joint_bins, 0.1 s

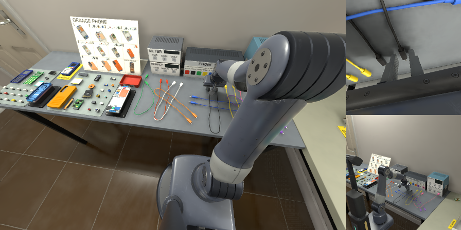R joints 0 26 94 1 36 -3, 559 6 843, 42 1 -91, -4 100 0, 23. Torso joints 343. Base. Camera 10 163 1355, 53 7 -84, 13 -99 0

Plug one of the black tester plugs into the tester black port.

128 128 129 128 127 128 54 128 128 128 128
